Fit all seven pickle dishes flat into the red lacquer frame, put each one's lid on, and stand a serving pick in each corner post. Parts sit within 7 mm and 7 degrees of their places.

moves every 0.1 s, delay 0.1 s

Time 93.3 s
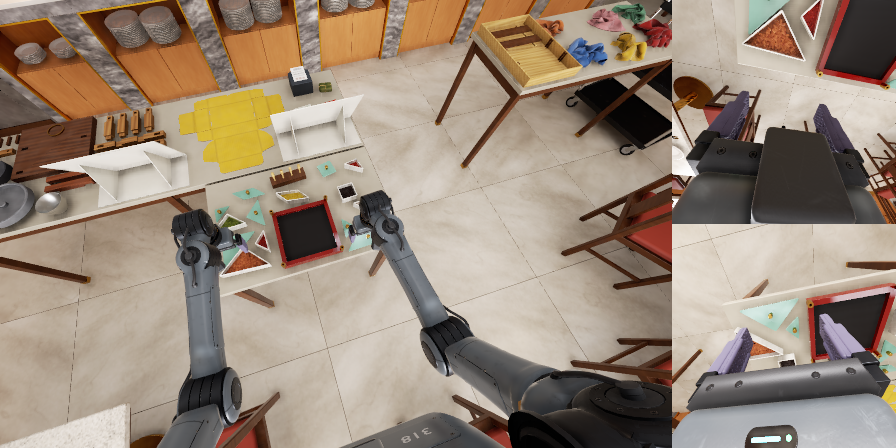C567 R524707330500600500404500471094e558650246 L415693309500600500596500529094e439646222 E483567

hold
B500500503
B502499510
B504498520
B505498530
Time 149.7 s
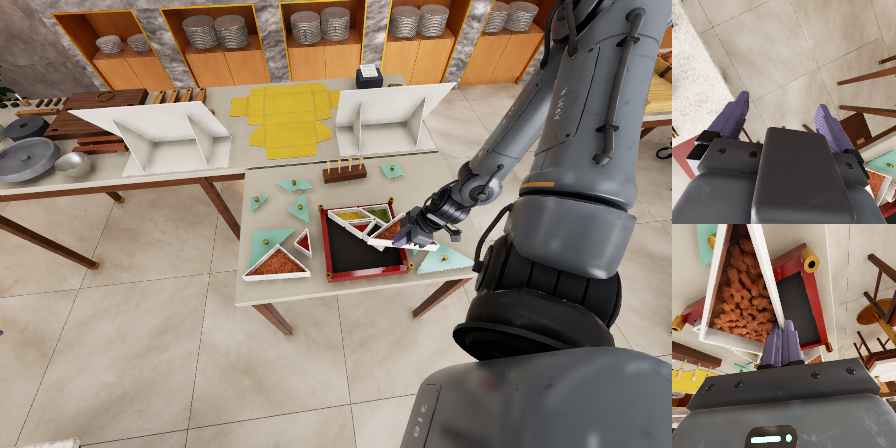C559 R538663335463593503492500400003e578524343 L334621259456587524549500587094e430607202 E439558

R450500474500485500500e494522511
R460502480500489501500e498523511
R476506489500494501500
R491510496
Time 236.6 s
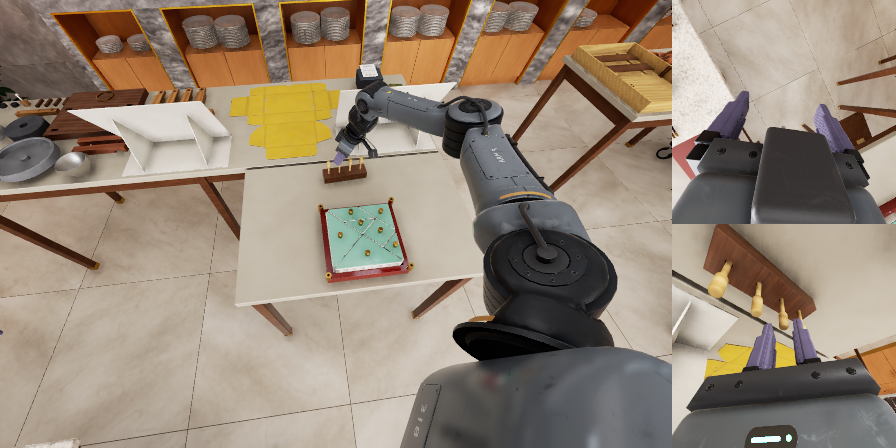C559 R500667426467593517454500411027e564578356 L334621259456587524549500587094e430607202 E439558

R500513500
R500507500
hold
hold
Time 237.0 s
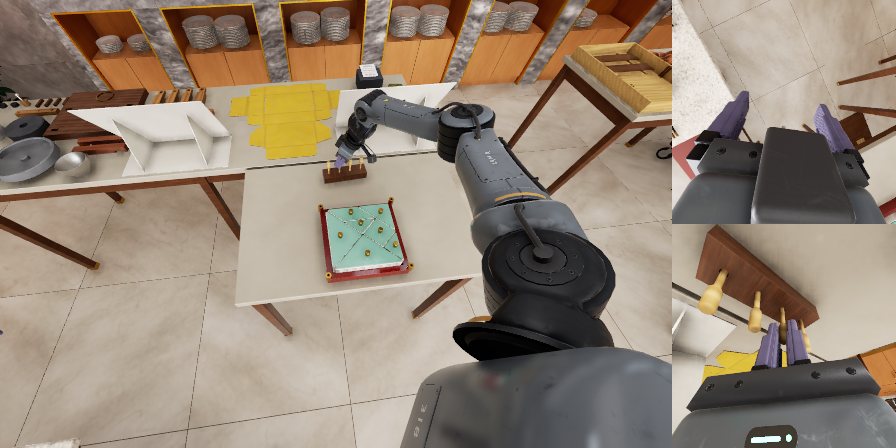C559 R500672426467593517454500411012e562581356 L334620259456587524549500587094e430607202 E439558

hold
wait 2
R500495500
R500487500
R500473500
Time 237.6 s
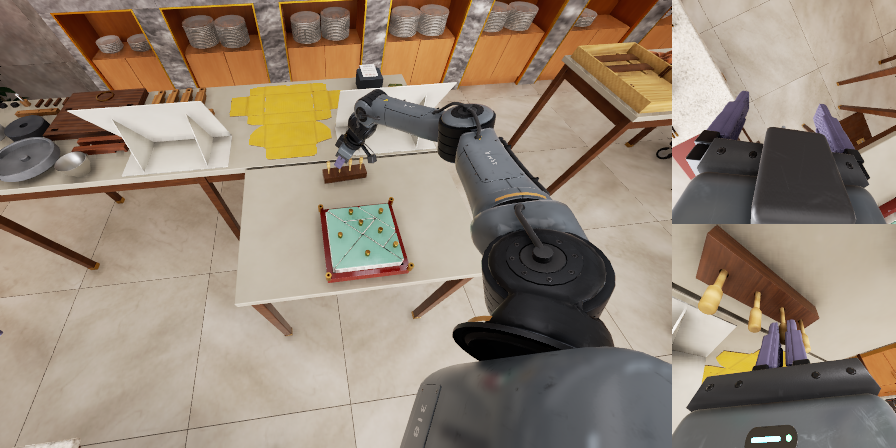C559 R500671426467593517454500411011e562580356 L334621259456587524549500587094e430607202 E439558

R500461499
R498461494500499500500
R495470486500497500500
R489483469499493500500
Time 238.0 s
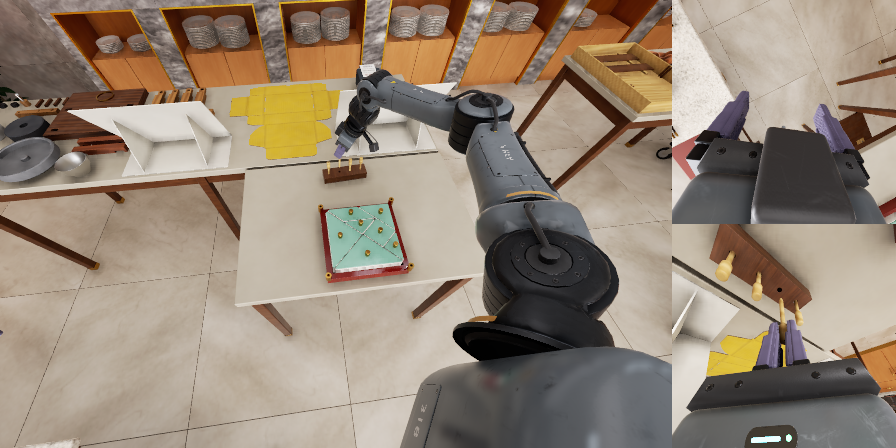C559 R500657425467593517454500411011e567575356 L334621259457587525549500587094e430607202 E439558

R483494453499490500500
R480500444500489500500
R479501441500488500500
R480500442499487500500
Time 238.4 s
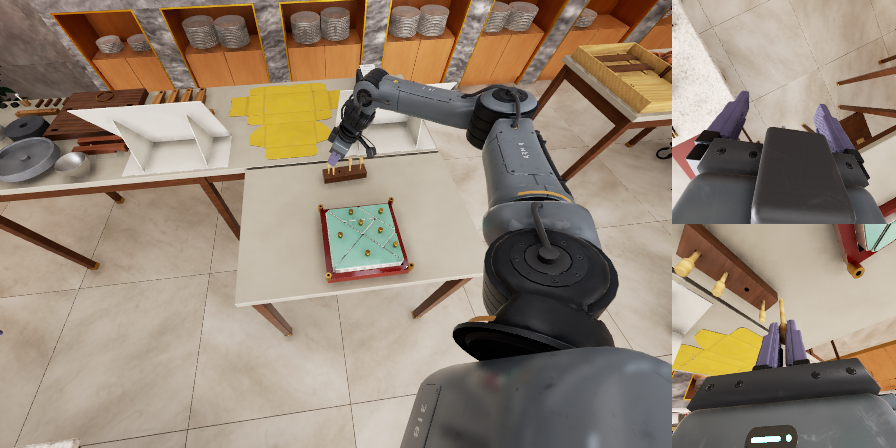C559 R493653406465593513466500406011e575572354 L334621259457587524549500587094e430607202 E439558

R480500444499488500500
R484502455499490500500
R489505468500493500500e499497501
R494507483e497498501
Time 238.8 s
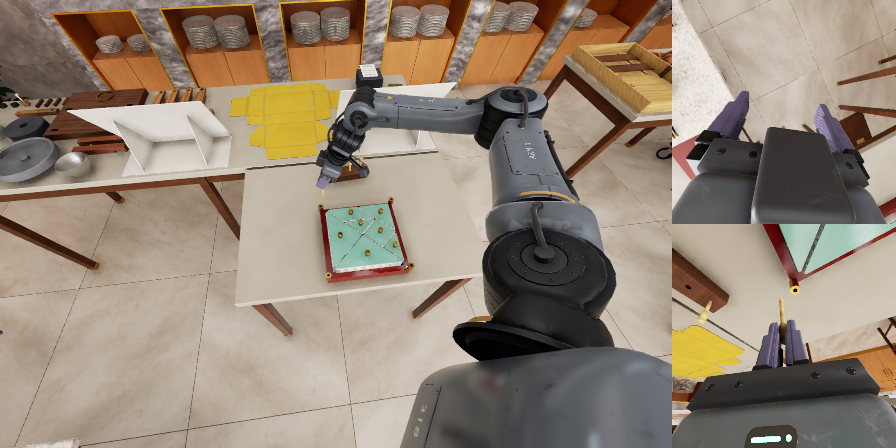C559 R484653381463593506484500401011e577571354 L334620259456587524549500587094e430607202 E439558

R498508495
R500508499499499500500
R500504500
hold
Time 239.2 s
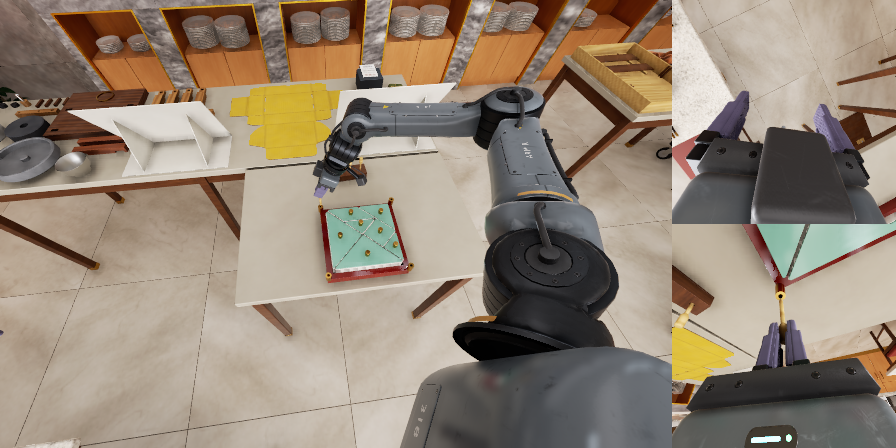C559 R483656378463593505486500401011e577572354 L334621259456587524549500587094e430607202 E439558

R500501501
hold
hold
hold
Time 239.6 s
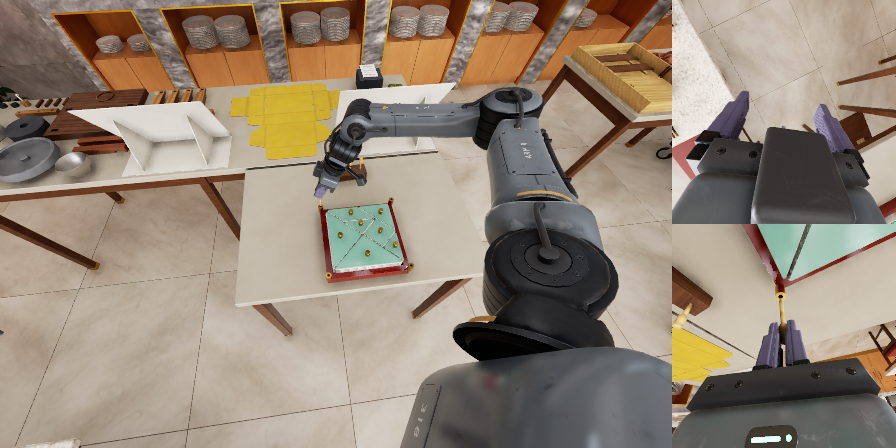C559 R483657378463593505486500401011e577572354 L334621259456587524549500587094e430607202 E439558

hold
R500502500
R499504500
R499505500
R500505500
R501505500
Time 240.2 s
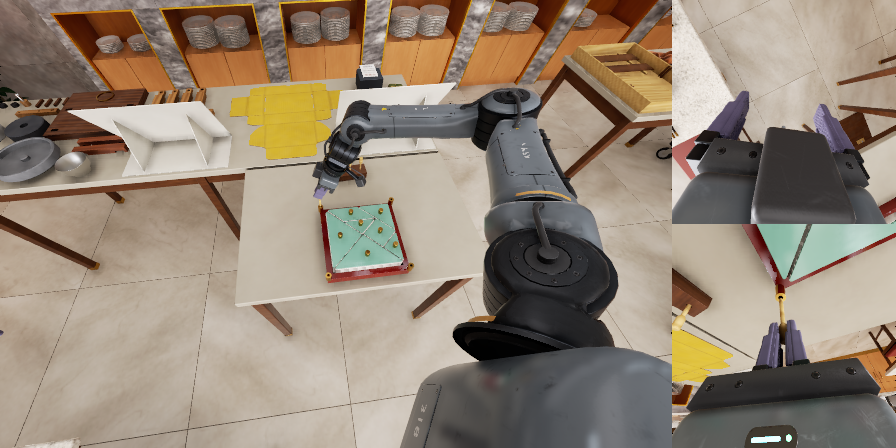C559 R483658378463593505486500401011e576572354 L334621259456587524549500587094e430607202 E439558

R500505500
R500505500
R500505500
R500505500
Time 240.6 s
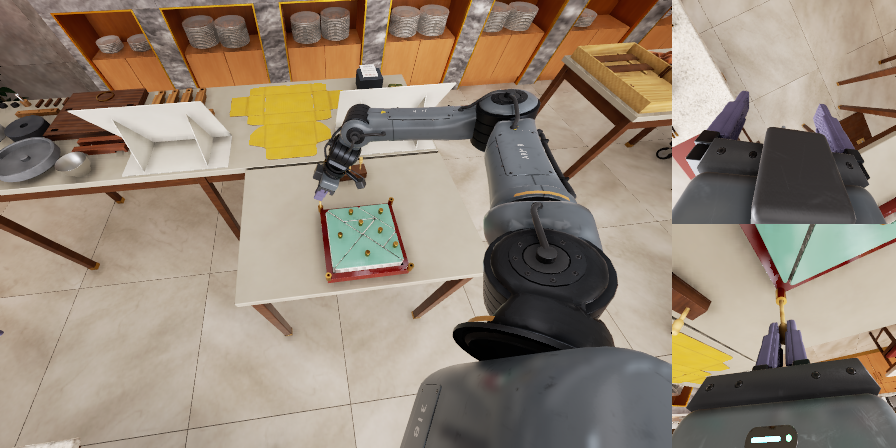C559 R483661378463593505486500401011e576573354 L334621259456587524549500587094e430607202 E439558

R500505500
R500505500
R500504500
R500504500
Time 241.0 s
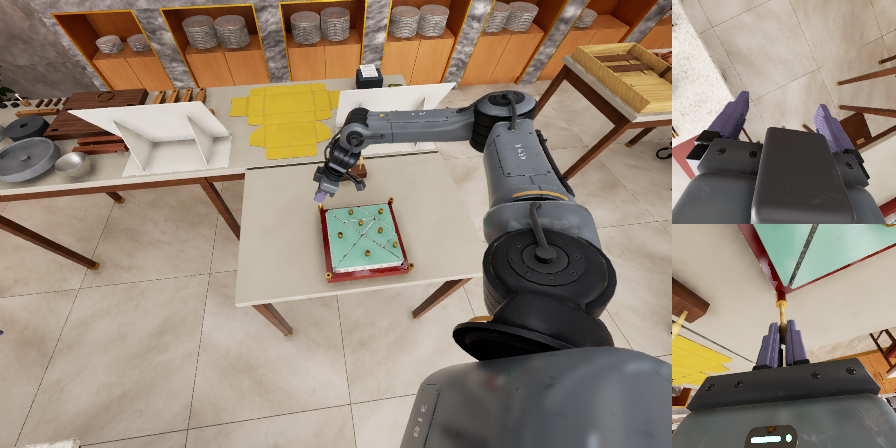C559 R483663378463593505487500401011e575573354 L334621259456587524549500587094e430607202 E439558

R500505500
R500505500
R500504500
hold
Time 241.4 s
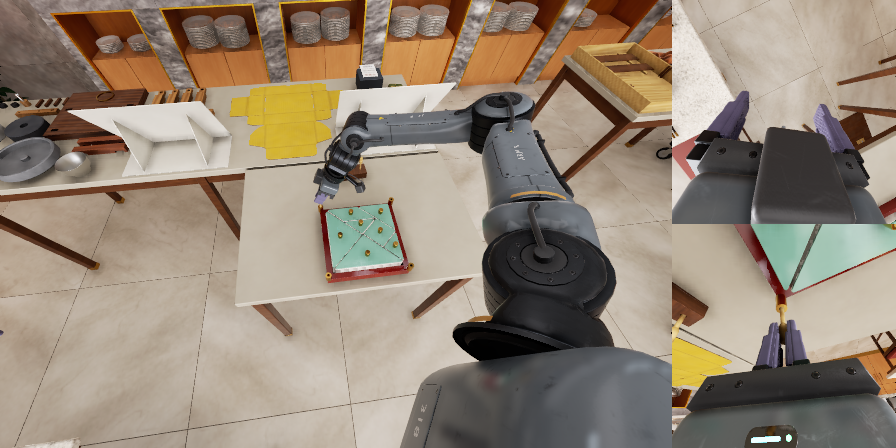C559 R483665378463593505486500401011e575574354 L334621259456587524549500587094e430607202 E439558

R500501500
hold
hold
R500501500500500500515
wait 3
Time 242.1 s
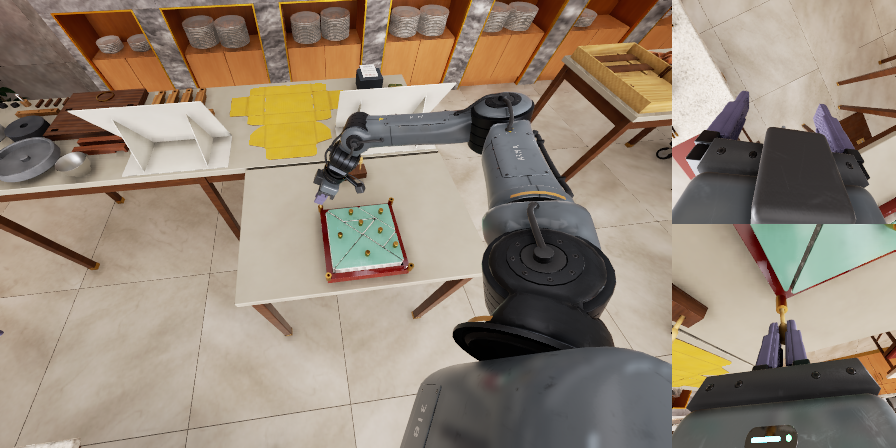C559 R483665378463593505486499401012e575574354 L334621259456587524549500587094e430607202 E439558

hold
hold
R500496500
R500489500
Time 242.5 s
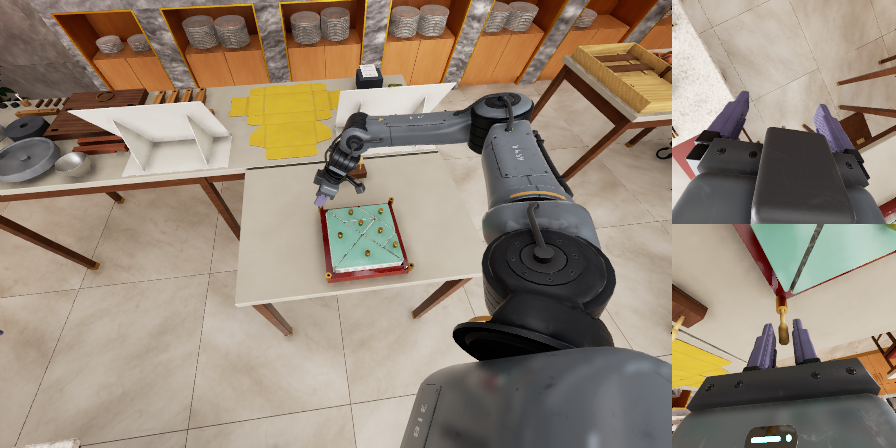C559 R483666378463593505486500401026e575574354 L334621259456587524549500587094e430607202 E439558

R500481501500500500503
R500475503500501500500
R502478514500505500500
R504488531500511500500
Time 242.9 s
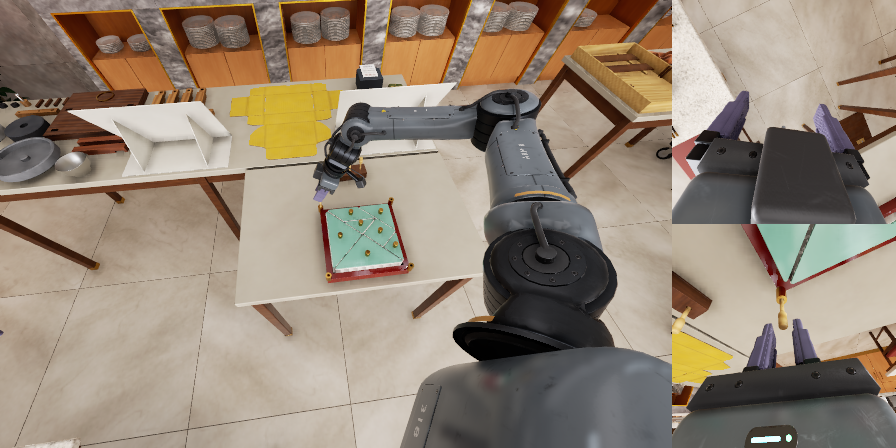C559 R483657380463593505485500401026e577572354 L334621259456587524549500587094e430607202 E439558

R507497547500517500503
R508500558500522500500
R509500564500524500500
R509500565501523500500
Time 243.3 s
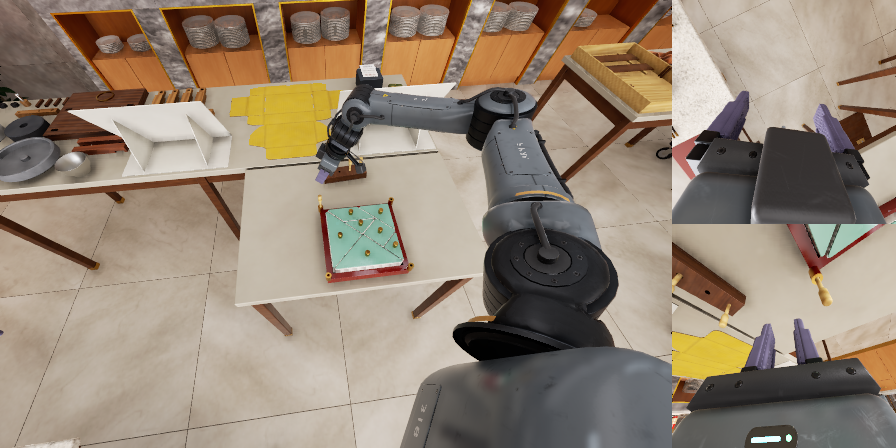C559 R486655398465593513462499407029e573573355 L334621259456587524549500587094e430607202 E439558

R509501555501520500500
R507504539501515500500
R504509523501509500500
R501515509
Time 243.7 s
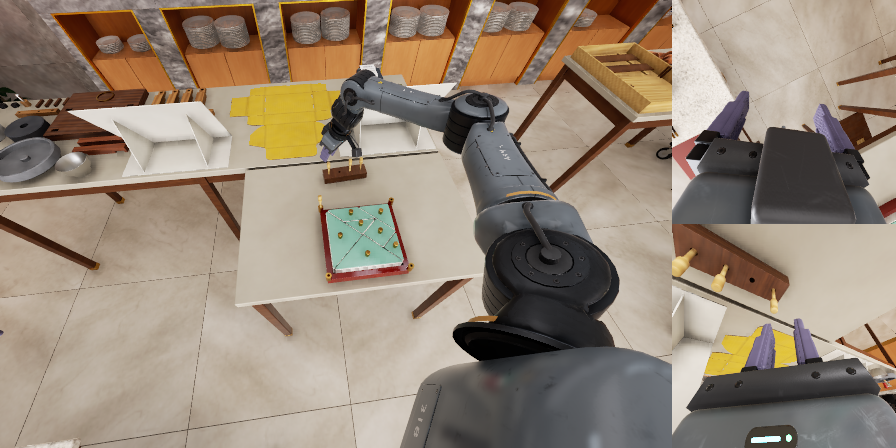C559 R490656421470593523437499422029e563576356 L334621259456587524549500587094e430607202 E439558

R500516502
R500511500
R500505500
R500502500e499497501
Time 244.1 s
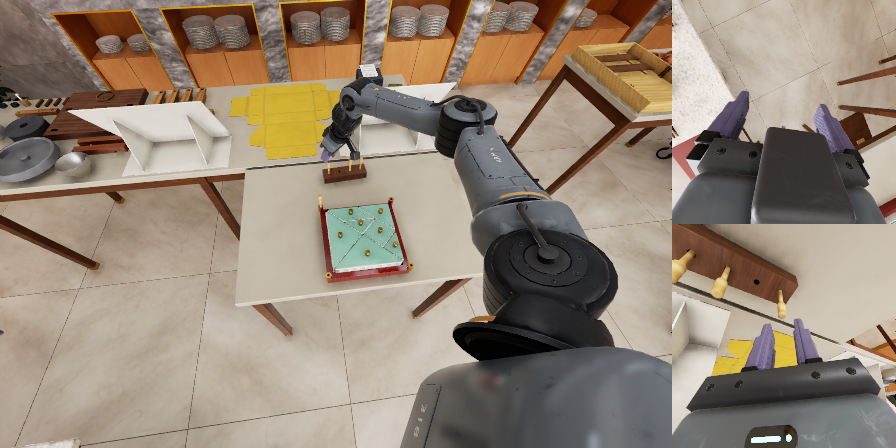C559 R490661424471593525435500424029e561578356 L334621259456587524549500587094e430607202 E439558

hold
hold
hold
R500502500
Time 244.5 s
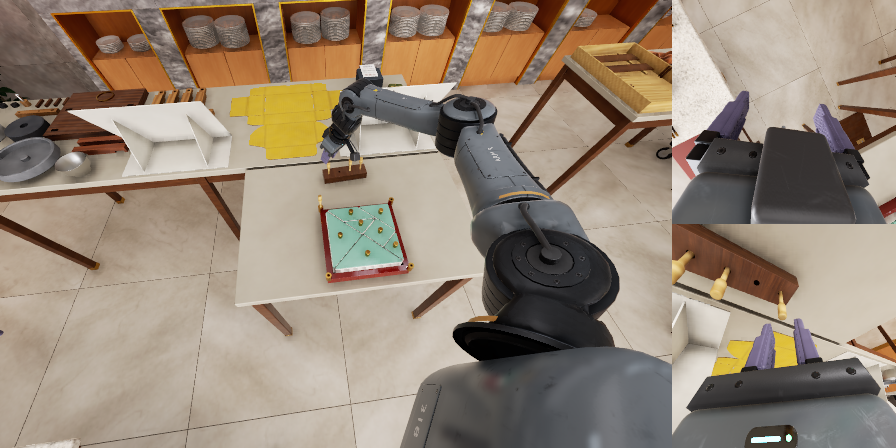C559 R490662424471593525435500424029e560578356 L334621259456587524549500587094e430607202 E439558

R500505500
R500511500
R500517500
R500519500
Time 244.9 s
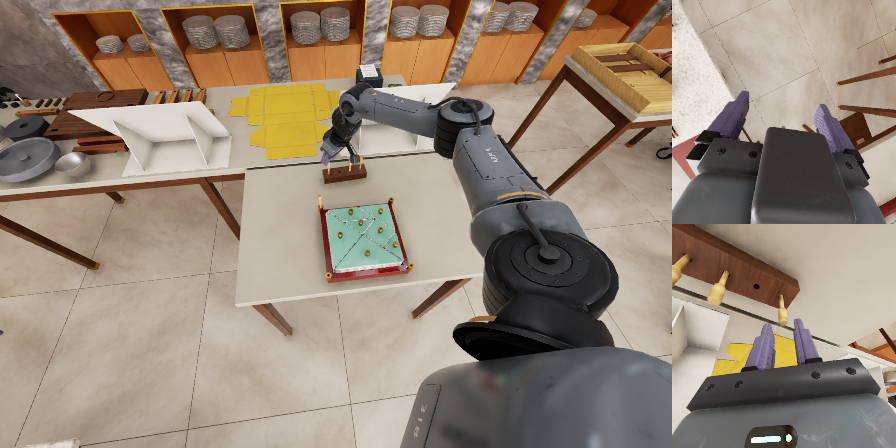C559 R490665424471593525435500424029e560579356 L334621259456587524549500587094e430607202 E439558

R500518500500501499471
R499513500
R500507500500500500500
hold
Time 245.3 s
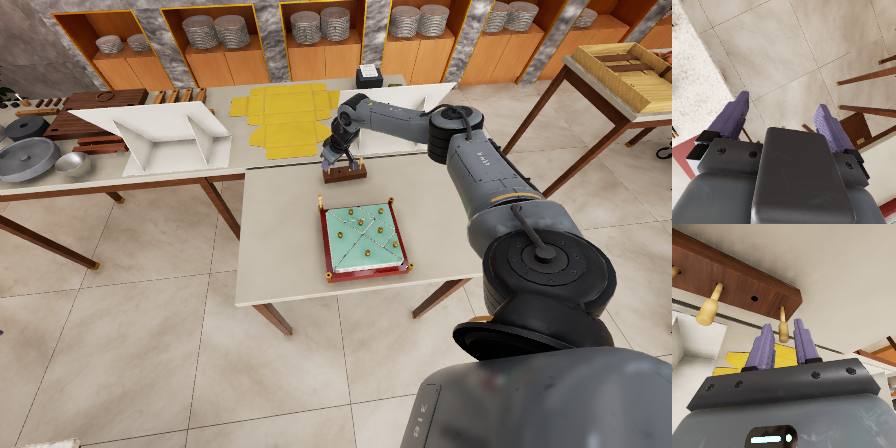C559 R490672424472593525434500425029e557582356 L334621259456587524549500587094e430607202 E439558

hold
hold
hold
hold
hold
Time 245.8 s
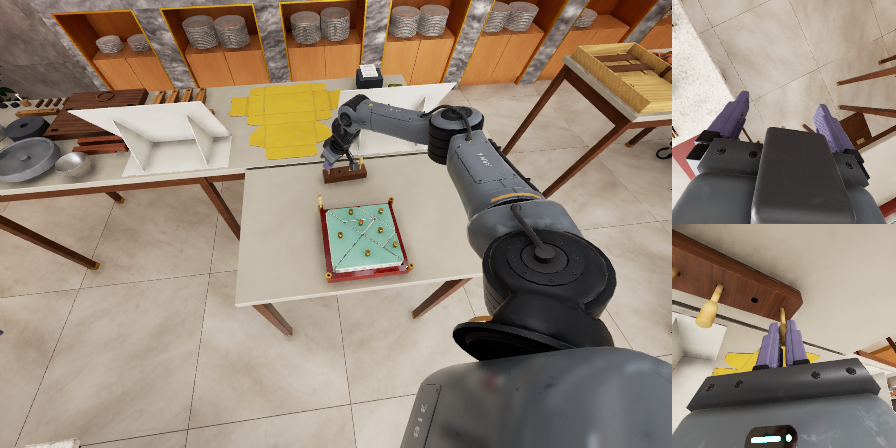C559 R490672424472593525435500424011e557582356 L334621259456587524549500587094e430607202 E439558

R500494500
R500485500
R500470500
R501458497500498500500
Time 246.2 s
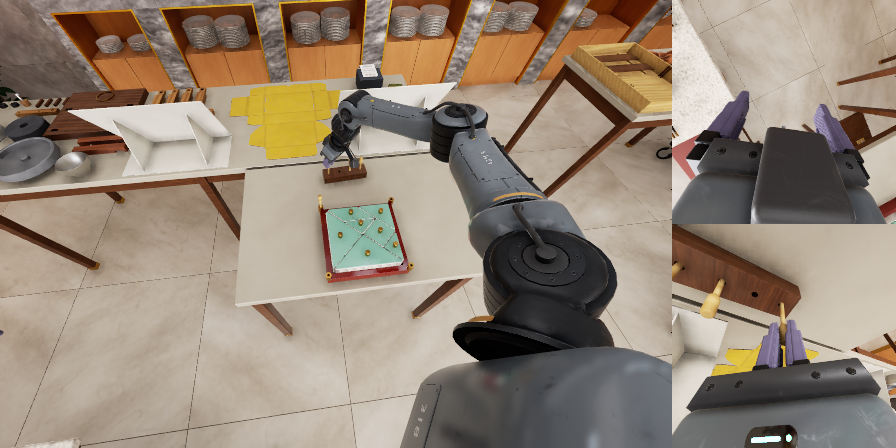C559 R490668424472593525435500424011e558581356 L334621259456587524549500587094e430607202 E439558

R500459484499492500500
R500469468499486500500
R499484450500479500500
R499496437500473500500
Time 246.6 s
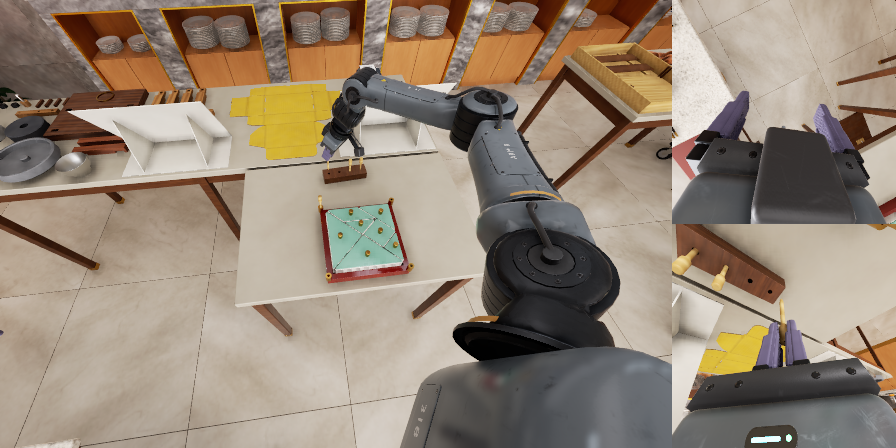C559 R490652414468593520447500415011e567574356 L334621259457587525549500587094e430607202 E439558

R500501431499471500500
R500501430499470500500
R500501430499470500500
R501501430499470500500
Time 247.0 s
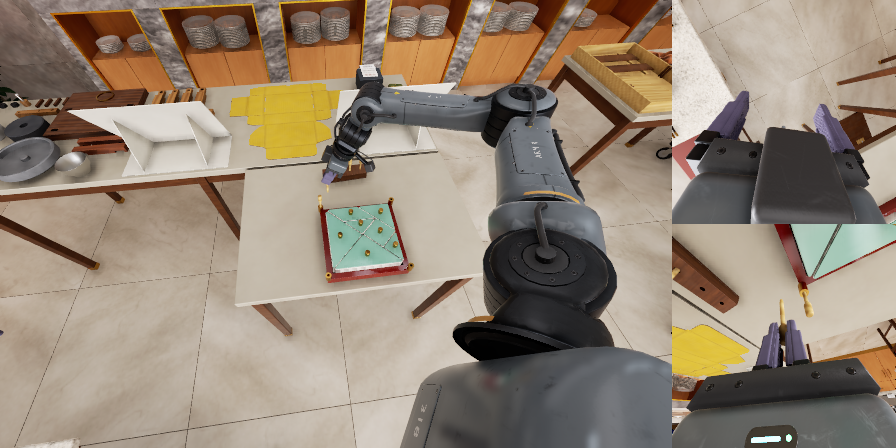C559 R489651384463593505488501401011e580570353 L334621259457587525549500587094e430607202 E439558

R501501431499470500500
R501501431499470500500
R501501431499470500500
R501501431499470500500
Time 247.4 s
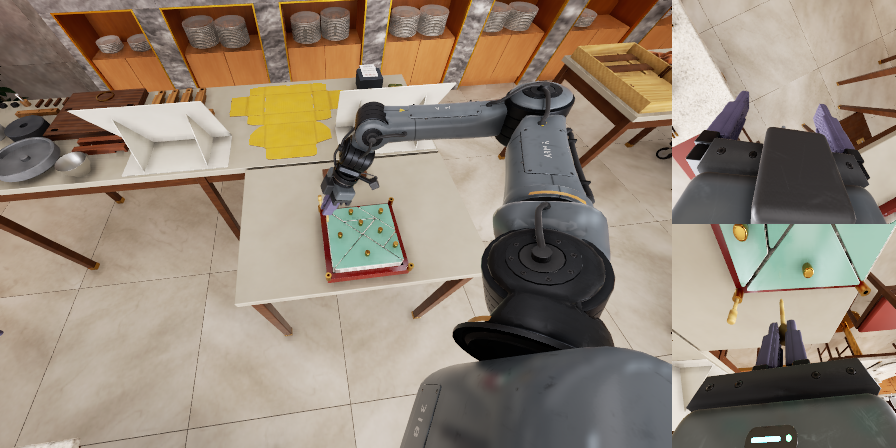C559 R490652354465593488532501405011e585568351 L334621259457587525549500587094e430607202 E439558

R502500431499470500500
R502500434500471500500
R502502444500476500500e483507506
R502505457499482500500e483505505
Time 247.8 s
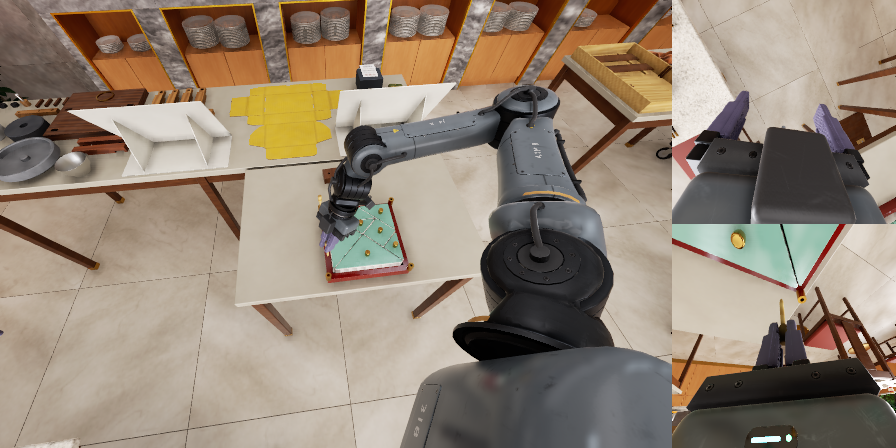C559 R491652325473593475570501428011e581570352 L334621259456587524549500587094e430607202 E439558

R501508476499489500500
R501512491
R500511498
R500506500
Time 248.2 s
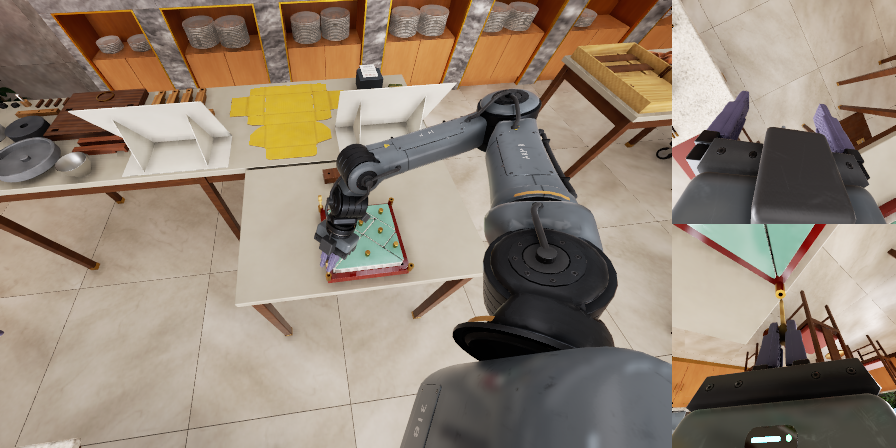C559 R491656315477593470579500438011e576573354 L334621259456587524549500587094e430607202 E439558

hold
R500501501
hold
hold
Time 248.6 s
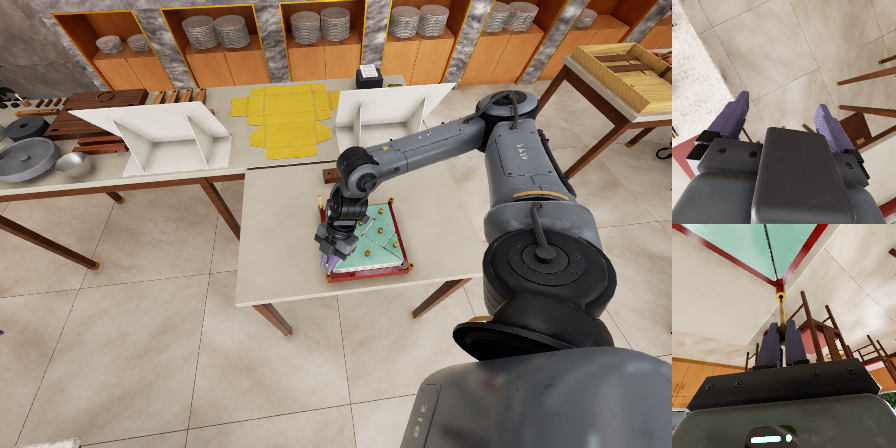C559 R491657316477593470579500438011e576573354 L334621259456587524549500587094e430607202 E439558

hold
R500501500
R499502500
R499504500
R500505500
R500505500
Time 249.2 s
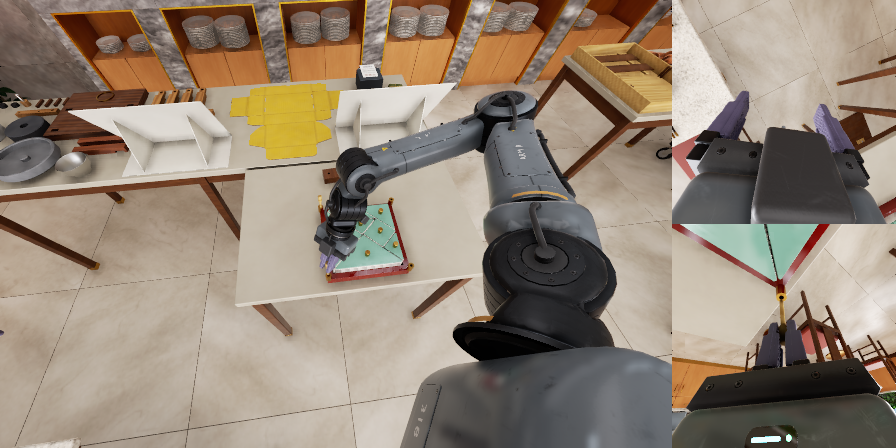C559 R491658316477593470579500438011e576574354 L334621259456587524549500587094e430607202 E439558

R500505500
R500505500
R500505500
R500505500
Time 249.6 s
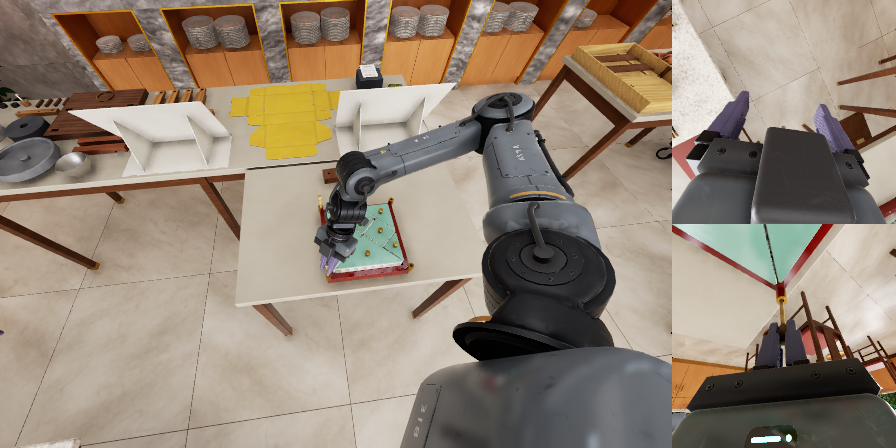C559 R491660316477593470579500438011e575574354 L334621259456587524549500587094e430607202 E439558

R500505500
R500504500
R500504500
R500505500
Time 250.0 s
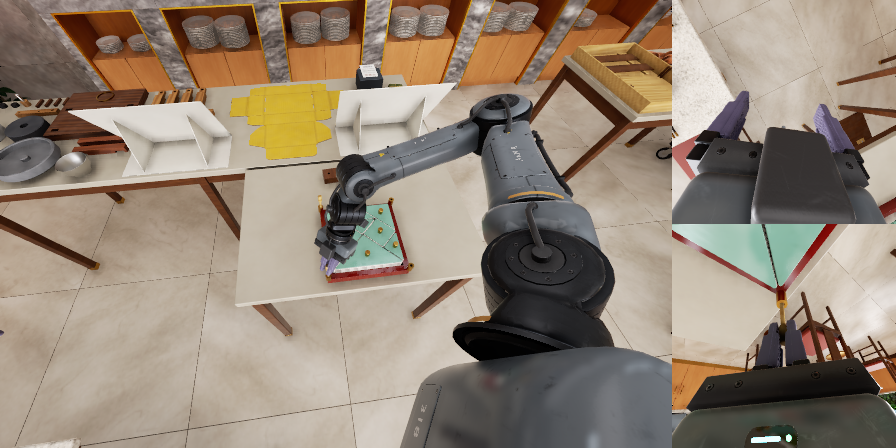C559 R491662316477593470578500438011e575575354 L334621259456587524549500587094e430607202 E439558

R500505500
R500505500
R500505500
R500504500
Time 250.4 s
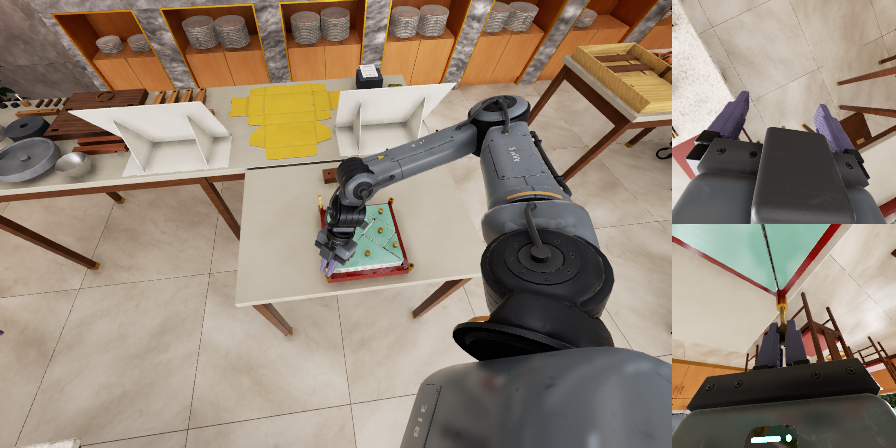C559 R491665316477593470579500438011e574576354 L334621259456587524549500587094e430607202 E439558

hold
R500501500
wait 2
R500501500500500500515
hold
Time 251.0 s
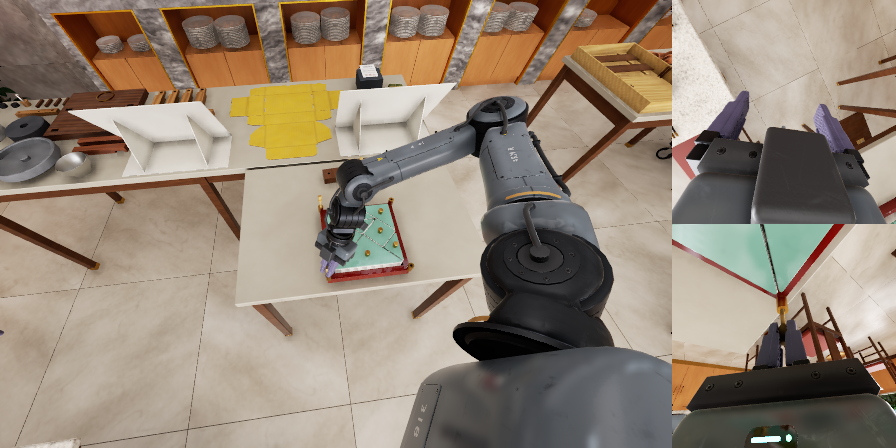C559 R491666316477593470579500438011e574576354 L334621259456587524549500587094e430607202 E439558

hold
hold
hold
hold
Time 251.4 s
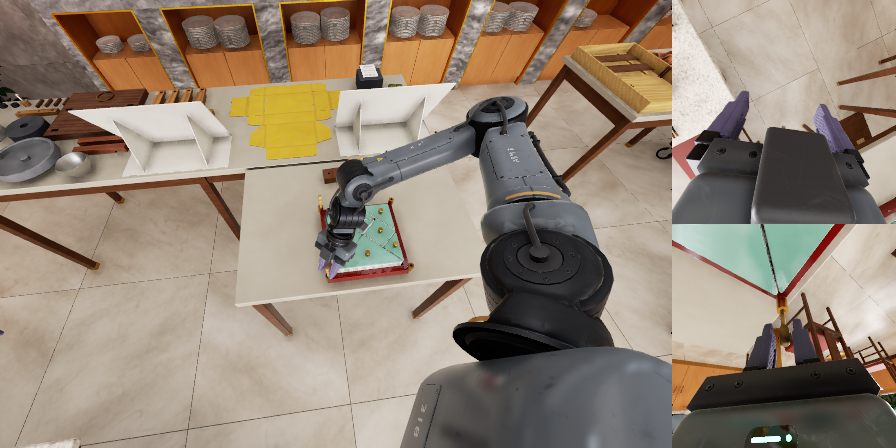C559 R491666316477593470579500438026e574576354 L334621259456587524549500587094e430607202 E439558

R500496500
R500490500
R500483501500500500503
R500476502500501500500
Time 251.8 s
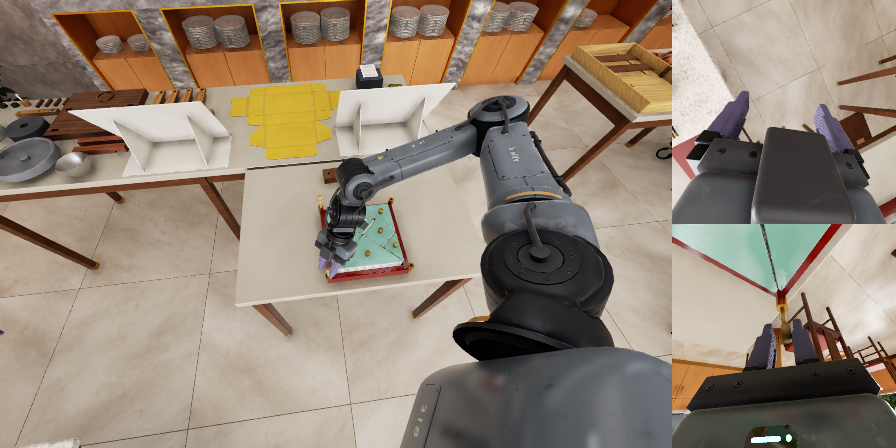C559 R491664316477593470579500438026e575576354 L334621259456587524549500587094e430607202 E439558

R502478512501505499500
R504488529501512499500
R506497545501519499500
R509500556501524498500
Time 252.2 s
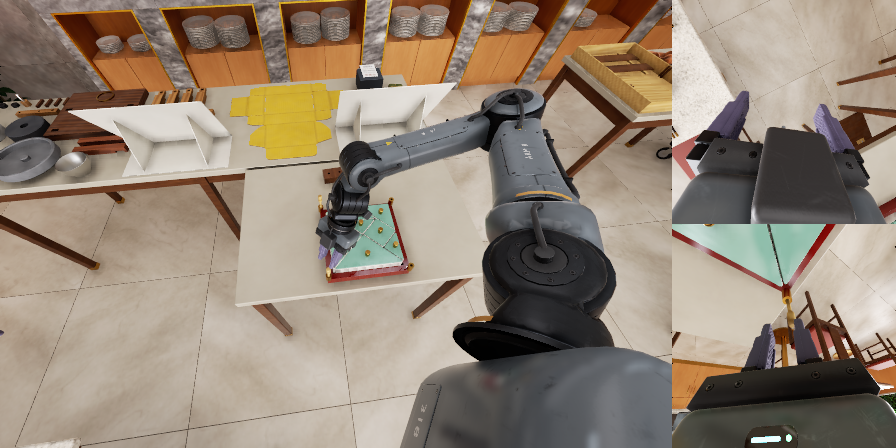C559 R492656322475593474573500431029e579572353 L334621259456587524549500587094e430607202 E439558

R510500562502526497500
R510500564502527497500
R510501564502527498500
R511501564501527498500
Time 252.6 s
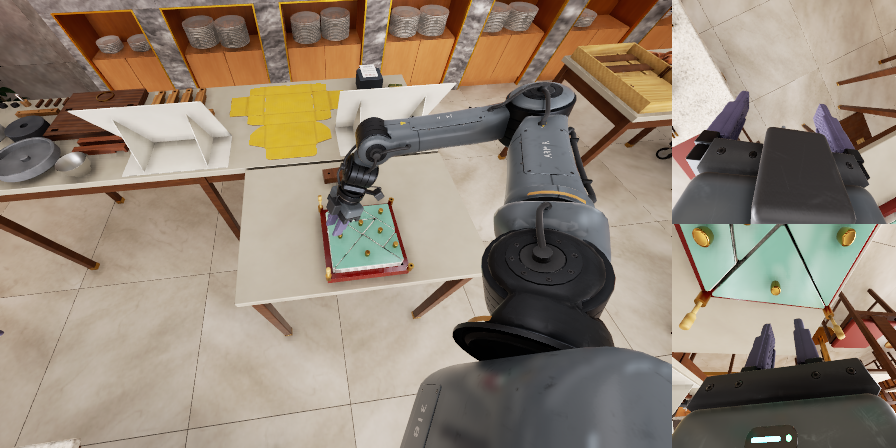C559 R496656348471595486541500409029e586568351 L334621259456587525549500587094e430607202 E439558

R511500564501527497500
R511500564501527497500
R510500564501527497500
R512500563500527497500
